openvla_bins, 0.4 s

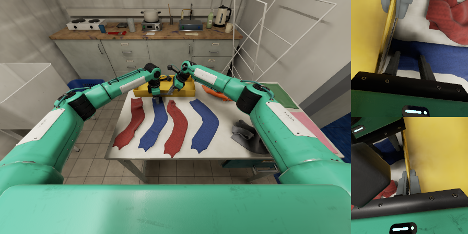R -41 -169 794, -57 51 64, 0 -79 62, 5. L -121 -113 786, 1 62 79, 21 77 -60, 40. Base. Head 0 52. Camera 1426, 0 -62 -79

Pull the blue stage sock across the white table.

128 128 128 128 128 128 0 128 131 131 128 128 128 94 128 128 128 128 128
